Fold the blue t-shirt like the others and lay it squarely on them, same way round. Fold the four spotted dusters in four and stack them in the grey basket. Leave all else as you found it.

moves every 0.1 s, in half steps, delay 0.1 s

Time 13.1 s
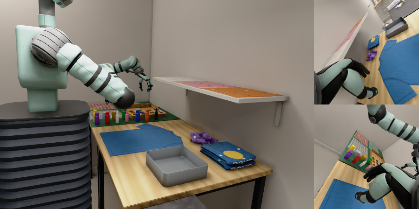C513 R429565544501600500497500600039t513513604i518565606m503565605e465540459 L482556595502600499414502551039t512486604i518435606m504435605e393531602

R474504534501488502500 L507516506502510504500
R484502518 L503508501503506501500
R492500506502498499500 L501500497
hold
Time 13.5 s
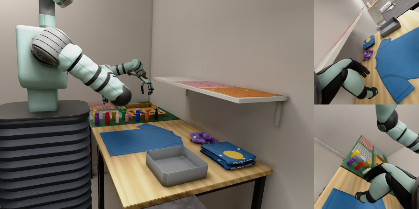C513 R425566549500600500492500600039t513513604i518565606m503565605e462540464 L483559596500600500417500556039t512486604i518435606m504435605e395531601

L499496498
hold
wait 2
R500496496 L498496496
L500494496
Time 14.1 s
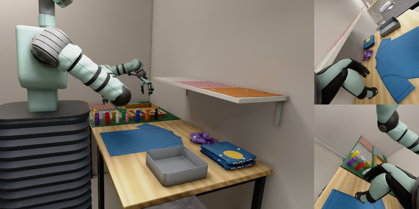C513 R425566550500600500491500600039t513513604i518565606m503565605e462540463 L483559596500600500417500556039t512486604i518435606m504435605e395531601

R500498496
hold
hold
hold
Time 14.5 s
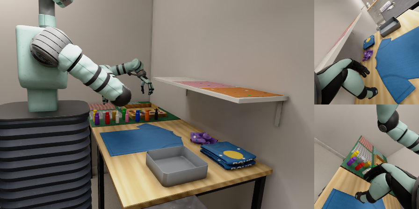C513 R425566549500600500492500600039t513513604i518565606m503565605e462541463 L484558596500600500417500556039t512486604i518435606m504435605e395530601

R499500498 L498500496
R499510498e508504503 L498512496e502508504
R498524496e513516505 L498526496e500518511
R499536498499500503500e516530506 L499538498e501530513
R499544498e513536505 L500546500498500501500e500536511
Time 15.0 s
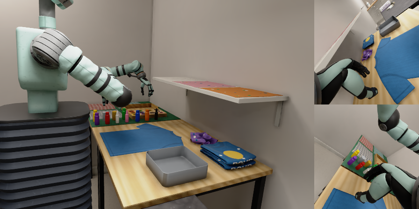C513 R425571549500600500492500600039t513513604i518565606m503565605e464544464 L484563596500600500417500556039t512486604i518435606m504435605e395534603

R499546498e512538503 L499544498e500536511
R499538498e511538506 L498536496e500534511
R498534496e511538506 L498534496e502536510
R498536496e511538506 L498536496e502536510
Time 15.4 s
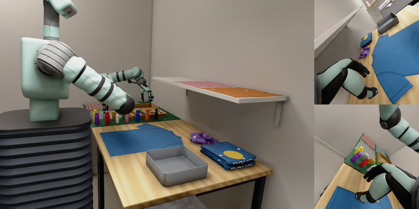C513 R425581549499600500491500600039t513513604i518565606m503565605e467553465 L484574596500600499417500555039t512486604i518435606m504435605e394543605

R498536496e512538508 L498536496e503534512
R499536498e512540508 L499534498e503536512
R499534498e513540509 L499532498e503536512
R499534498e513540509 L499534498e503534512
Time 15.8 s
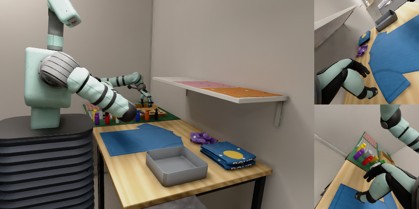C513 R425590549499600500491500600039t513513604i518565606m503565605e469562466 L484583596500600499417500556039t512486604i518435606m504435605e394551608

R499534498e513540509 L498534496e503534512
R498536496e513540509 L497534497e502532514
R498534496e516540510 L497532497e502530514
R499524498e517536514 L499522498e504526518
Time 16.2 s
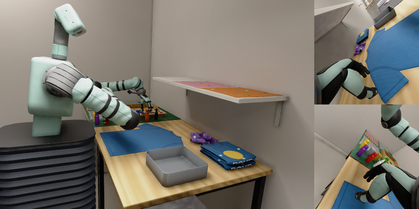C513 R425599549499600500491500600039t513513604i518565606m503565605e472571469 L484591596500600500417500556039t512486604i518435606m504435605e394558611

R499510498e516520515 L499506498502500499500e503512516
R498500496501498497500e510502507 Le501500508
hold
R496498495500500500500 L496496495
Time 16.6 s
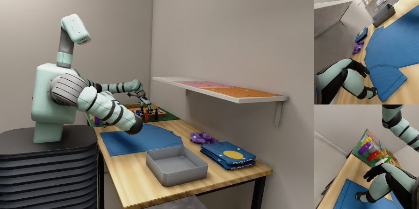C513 R426601549500600500491500600039t513513604i518565606m503565605e474573471 L484593596500600500417500556039t512486604i518435606m504435605e393559614

hold
hold
R500500500 L502504499
R498502501500498500500 L501508502
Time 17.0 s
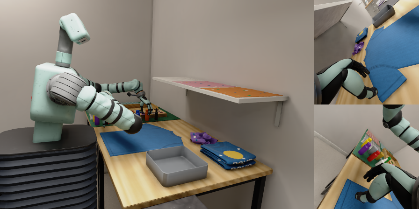C513 R425601549500600500491500600039t513513604i518565606m503565605e474573471 L484593596500600500417500556039t512486604i518435606m504435605e393559614

R496506502500496500500 L499514503
R495510504500496500500 L500522504
R495514504500494500500 L502530504
R495516504500492500500 L502534504500502500500
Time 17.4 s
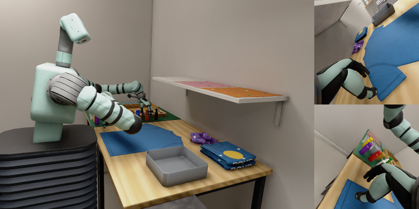C513 R424603550500600500488500599039t513513604i518565606m503565605e473574471 L484598597500600500417500556039t512486604i518435606m504435605e394561613

R497518503501492502500 L502534504
R496520502501492502500 L501534502
R497522499502494499500 L500536500
R497524497502496499500 L499534498
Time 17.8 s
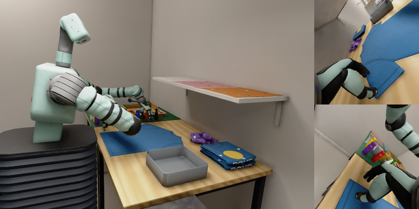C513 R424608551499600500482500598039t513513604i518565606m503565605e472576470 L484606598500600500417500556039t512486604i518435606m504435605e394566611

R498522496 L499530498500500500500
R499520498 L497526499
R499516498 L498518496
R499508498 L498510496
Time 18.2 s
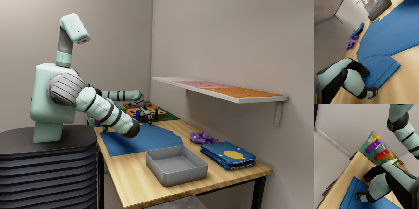C513 R424613551500600500481500598039t513513604i518565606m503565605e471578469 L484613598500600499417500556039t512486604i518435606m504435605e394569609

R499504498 Li500499500
hold
Lm500499501
R502504499500500500500
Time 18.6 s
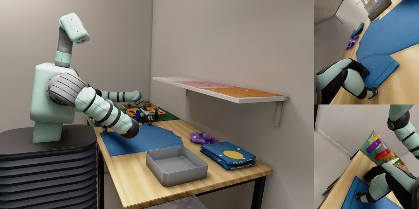C513 R424613551500600500481500598039t512513604i518565606m503565605e471578469 L485613598501600499417501556039t512486604i517436605m504435605e394569609

Lt500501501i501498500
R501502497
Ri500499499 Lt500500501i501499500m500500501
Rt500505500i500494500m500495500 L499504498t500494500i500504500m500504500
R501504493i500495500 L503504497
R500504491i500495500m500495500 L505504496i500504500m500505500
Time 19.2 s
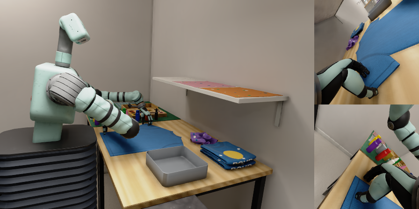C513 R424613551500600500481500598033t512515604i518561605m504562605e471578468 L485613598501600499417501556034t512484605i518438605m504437605e395569609

R501504493t500504500i500495500m500495500 L503504497t500495499i500504500m500504500
R501504493t501503500i500495500m500495500 L503504497t500495500i500504501m500504501
R503504492t501503500i500495500m500495500 L502504495m500504501
R503504492t501503501i500495500m500495500 L502504495t500496500i500504500m500504500
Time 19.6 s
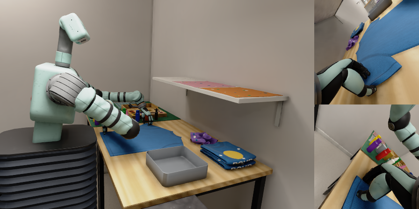C513 R424613550500600500481500598024t512520604i518556605m504557605e472578467 L486613597501600499417501556025t512479605i518442605m504442605e396569608

R501504493i500495500m500495500 L503506497t500495500i500506500m500505500
R501504493t500502501i500495500m500495500 L503506497t500495500i500505500m500505500
R501504493t500503500i500494500m500495500 L502504495t500495500i500505500
R501504493t500503500i500494500m500495500 L503506497t500495500i500505500m500504500
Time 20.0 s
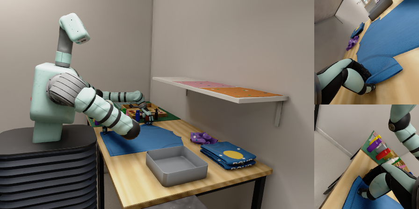C513 R424613549500600500481500598013t512525604i518550606m504551605e472578466 L487613596501600499417501556014t513474605i518448605m504448605e397569608

R503504492t500503501i500494500m500495500 L503506497t500495500i500505500m500504500
R501504493i500494500m500494500 Lt500495500i500505500m500504501
Rt500503501i500493499m500494500 Lt500494500i500505500m500504501
Rt500504500i500493498m500494499 Lt500494499i500501500m500504500
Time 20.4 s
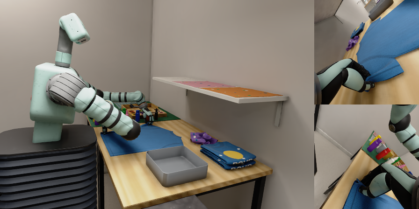C513 R424613547500600500481500598003t512529604i518545606m503545606e473578466 L488613596501600499417501556005t512470605i518453606m504453605e397569608

Rt501505500m500493499 Lt500492499i500499500m500505500
Rt501508498i499493498m500495498 Lt500493499m500503500
Rt503521492i497485493m501491495 L498506501t502484494i499510497m500504498
Rt505532484i496478488m501487492 Lt503472486i499519492m500509495
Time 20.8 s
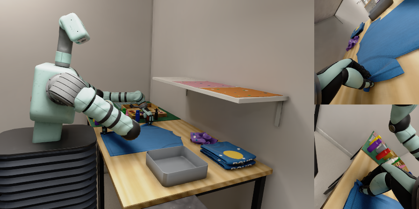C513 R424613547500600500481500598000t512530605i519542605m503544607e473578466 L488613596501600499417501556001t513467606i518453606m503455606e398569608

Rt506535481i496477486m501485491 Lt505465480i498525488m501512494
Ri495477487 Lm501511494
hold
hold
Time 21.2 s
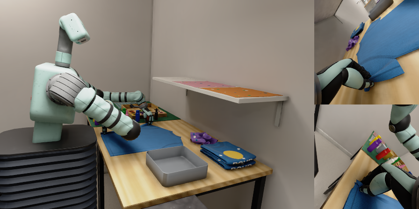C513 R424613547500600500481500598000t512530605i518542605m504544607e473578466 L488613596501600499417501556000t513468605i518456606m502457604e398569608

hold
Lt505463480
L497504499
R501504497 L497500499502500504500
R503500497503500501500 L499490498503502503500i498523488
R503496497505500502500 L500476496506502504500
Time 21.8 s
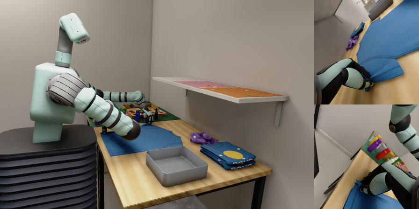C513 R424613547500600500481500598000t512530605i518542605m504544607e473579465 L488613596499600500418499557000t513468606i518455606m502458604e398568608

R502490495505500502500 L502462490509502505500
R500484491508498503500 L504454485509504505500m503508496
R500482489508498503500 L506452480510506507500i498524487
R501482488508500503500 L509454476510504507500m501509495
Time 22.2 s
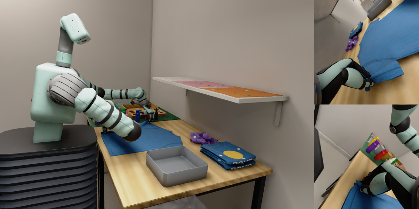C513 R425611547498600505480494598000t512530605i518542605m504544607e474579462 L489605594496600506419493558000t514468606i518455606m505458604e401563610

R504482489508500503500 L511458471509504505500t503463479
R505484487508498503500 L512462468509504505500
R504486485506498504500 L513464466509504505500
R504486485506500504500 L514466463509504505500
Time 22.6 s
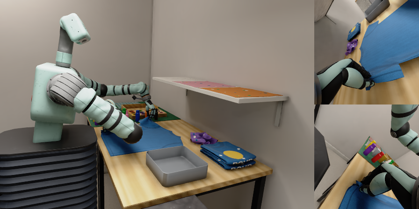C513 R426608545495599511479488597000t512530605i518542605m504544607e476580457 L491597588492599513421486560000t514468606i518456606m505459604e407558609

R504488485508500503500 L515468460509504505500
R506490484507498501500 L516472458509504505500
R505490482505498502500 L518476457509504505500
R505490482506500504500 L518480457507504506500
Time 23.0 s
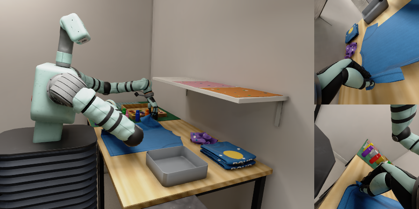C513 R427606542493599516479483596000t512530605i518542605m504544607e477580452 L495591580489597520424479561000t514468606i518456606m505459604e415554606

R505490482508500503500 L517482455507504506500
R507492481507498501500 L517484455509502505500
R505494482505498502500 L517488455508502503500
R504494485505500502500 L517492460506504504500
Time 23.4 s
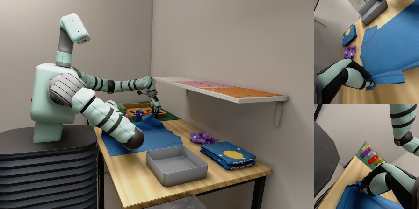C513 R429604538491597521479477595000t512530605i518542605m504544607e478581446 L499588570486595527427471562000t514468606i518456606m505459604e424550601

R503494488505500502500 L512494468506502504500
R503498492 L507494477
R500498496 L502496486502502499500
hold
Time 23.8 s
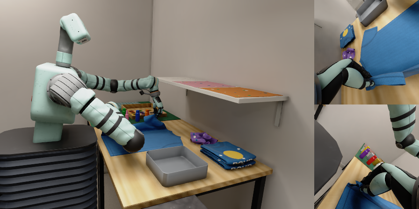C513 R430604536490597523479475594000t512530605i518542605m504544607e478581443 L502587565484594530428468561000t514468606i518456606m505459604e428549598

L499498498500500500500
hold
L497496499
hold
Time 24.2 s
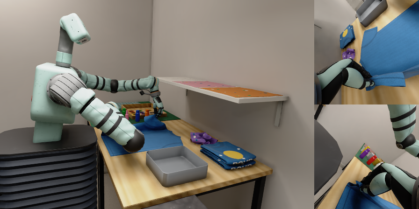C513 R430604536490597523479475595000t512530605i518542605m504544607e478581443 L502587565485594530428468562000t514468606i518456606m505459604e428549598

hold
Ri496476486
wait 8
R498498496503500501500 L501498493501500502500
R499498494 L503498488503500501500
R502498490503500501500 L507498477505502502500
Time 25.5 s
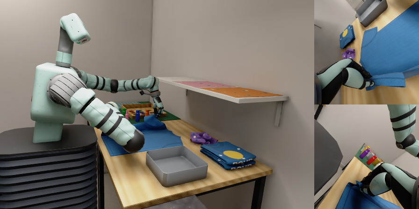C513 R430604536490596524479474594000t512530605i518542605m504544607e478582442 L502587564484594531428468562000t514468606i518456606m505459604e429549597

R503498488504498500500 L510498469506504504500
R504498485505498502500 L514502463506502504500
R506498484505500502500 L516506458508502503500
R506498484506500504500 L515508456509504505500
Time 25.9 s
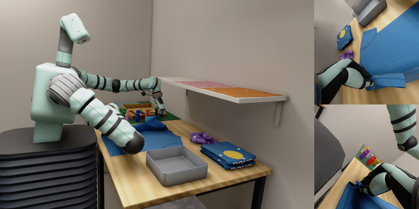C513 R431604534489596527478471593000t512530605i518542605m504544607e478582437 L505588557482592535430463561000t514468606i518456606m505459604e435548591

R505500482508498503500 L516510458509504505500
R504502485508498503500 L515514460508504503500
R505504487507500501500 L515518460508504503500
R505504487505500502500 L514522463509504505500
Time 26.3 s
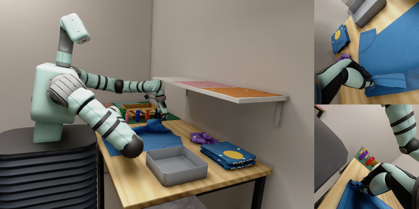C513 R432605530486594532478465591000t512530605i518541605m504544607e477583430 L508592549480589542433457561000t514468606i518456606m505459604e441548581

R504506485506498504500 L511526466509504505500
R503508488508498503500 L510528469509504505500
R502510490508500503500 L509532472509504505500
R501510493508500503500 L505536478509504505500
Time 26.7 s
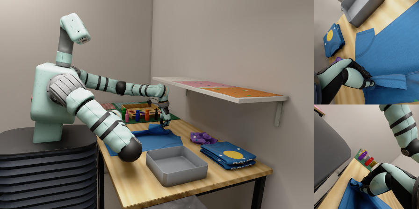C513 R433607528484591537479460589000t512530605i518541605m504544607e476583424 L512598542477585548437449559000t514468606i518456606m505459604e446550571

R501510493507498501500 L503536483511504504500
R500510496507498501500 L501536488509504505500
R499510498505500502500 L501530493506504504500
R497508499503500503500 L500520496505504502500
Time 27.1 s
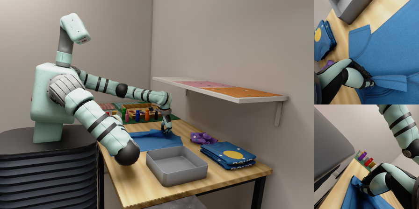C513 R434609527482589542479455587000t512530605i518541605m504544607e474584421 L513607538475580554441443557000t514468606i518456606m505459604e448552563

L497512499
L496504500
R498498501
hold
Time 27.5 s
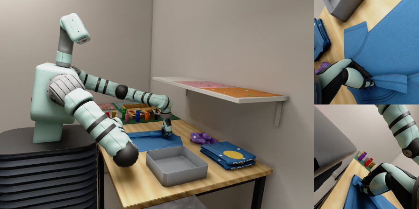C513 R434610527481588543479454586000t512530605i518541605m504544607e474584420 L513609538476579556442441557000t514468606i518456606m505459604e448553561

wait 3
R496498502 L496496502
R495498502
L496498502
R498498501
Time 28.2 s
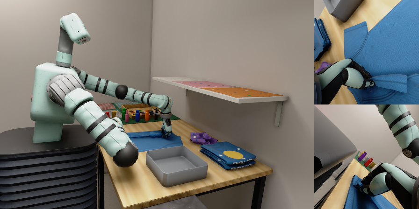C513 R434610527481588543479454586000t512530605i518541605m504544607e474585420 L513610538476579556442442557000t514468606i518456606m505459604e448553562

L496496502
hold
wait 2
L496494502503500501500
L495488504
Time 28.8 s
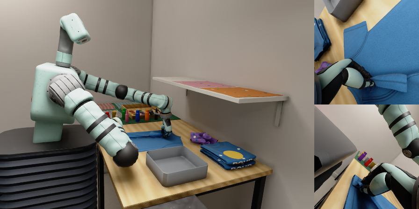C513 R434610527481588543479454586000t512530605i518541605m504544607e474585420 L513609538476579556442441557000t514468606i518456606m505459604e448553562

R496496502 L494484507503502503500
R497496503 L492484512504502505500
R497496503 L490484518508504507500
R495498504503500501500 L489490518508504507500
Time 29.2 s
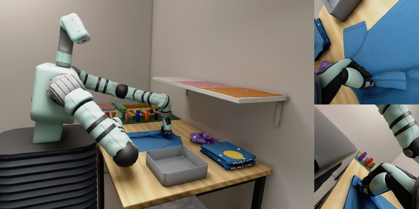C513 R434610527481588543479454586000t512530605i518541605m504544607e474585421 L512607541474576559445438556000t514468606i518456606m505459604e448551562

R495500504504500500500 L489500518507504506500
R497500503504500500500 L490508516505504506500
R496498502503500503500 L491510513504502505500
R496500502 L493508510503502503500
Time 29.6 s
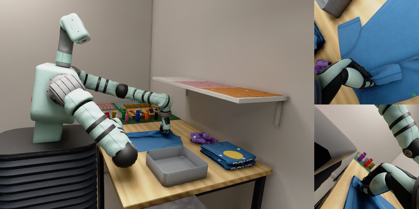C513 R433610528481587545479451585000t512530605i518541605m504544607e473585420 L510608545472572564450433554000t514468606i518456606m505459603e448552563

L494506507
R498498501502500499500
hold
hold
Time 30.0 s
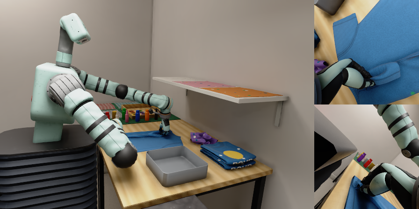C513 R433610528480586546480450584000t512530605i518541605m504544607e473586420 L510609546472571565451432554000t514468606i518456606m505459603e447552563

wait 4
R496496502 L496492502
R496494502497500499500 L495486504497498497500
R495492504495500498500 L493474510493496494500
R494490507493502499500 L492466512490494492500
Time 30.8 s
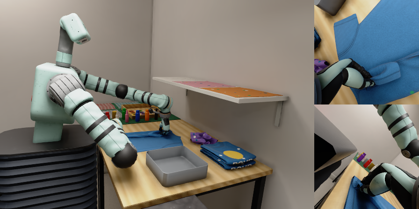C513 R433610528480587545479451585000t512530605i518541605m504544607e473586422 L509608546473572563449433555000t514468606i518456606m505459603e447552566

R494488507492502497500 L490460518489492490500
R494486507492502497500 L488456521488492488500
R493486510490502498500 L488454523485492487500
R492488512489502496500 L487454524483492488500
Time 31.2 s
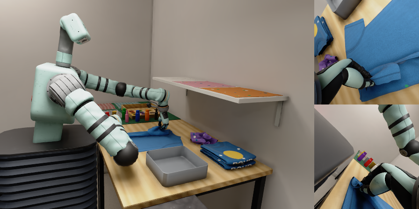C513 R432608530482590540480457588000t512530605i518541605m504544607e474586426 L508599550476580555441443557000t514468606i518456606m505459603e442550578

R492488512491502495500 L485456526483492488500
R492488512491502495500 L486460528483492488500
R494488511491502495500 L484460529483492488500
R494490511491500495500 L485462531484492490500
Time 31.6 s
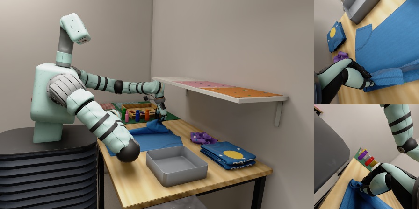C513 R431606533486593533480464591000t512530605i518541605m504544607e475585433 L506591555482589543433457560000t514468606i518456606m505459604e436549590

R491490513490500498500 L486464533484492490500
R491490515492500497500 L482466534482492490500
R493492514491500495500 L481472537482492490500
R492496512489500496500 L480484539482492490500
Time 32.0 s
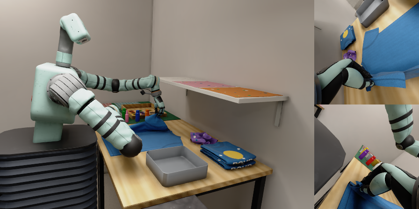C513 R430605535488596527479471593000t512530605i518541605m504544607e477583441 L503584563487595530426471561000t514468606i518456606m505459604e427548599

R491498513492500497500 L481502537486496493500
R492502512494500496500 L482518534491498495500
R495504509495500498500 L485524526495500498500
R495504504497500497500 L490524518497500499500
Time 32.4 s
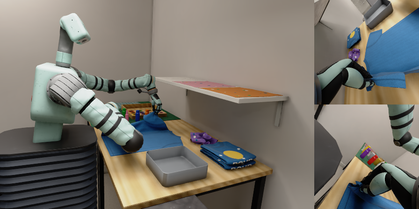C513 R429605538491597521479478595000t512530605i518541605m504544607e477582446 L499586571491598520423480561000t514468606i518456606m505459604e420552604

R496504502 L494518511
L495510504500500500500
R499498498498500501500 L497502499
L499498498
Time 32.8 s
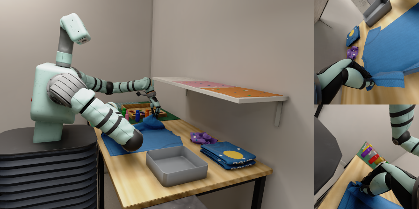C513 R429606539492598519478479595000t512530605i518541605m504544607e476582448 L498590573491598519423481561000t514468606i518456606m505459604e418554604

hold
hold
L497496499499500498500
hold
